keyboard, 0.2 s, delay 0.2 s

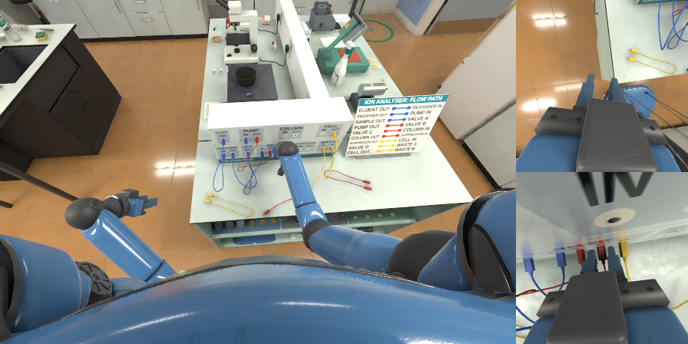R 102 773 555, -4 83 56, 100 0 8, 23. L -386 644 255, 11 87 49, 97 0 -22, 30. Base. Camera 1669, 0 87 50, 100 0 0

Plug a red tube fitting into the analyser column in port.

R> d1 r8 s9 z6
